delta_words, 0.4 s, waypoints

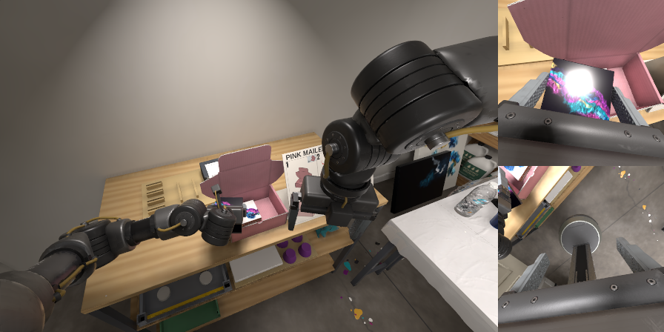R 146 372 221, 0 100 0, 99 0 -15, 110. L -73 602 439, 1 65 76, 100 -1 -1, 99. Base. Camera 754, 0 68 73, 100 0 0

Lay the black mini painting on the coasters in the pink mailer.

R right 0 L right 69 down 16 away 62 tipnear 2 ccw 10 close 10 B500500500
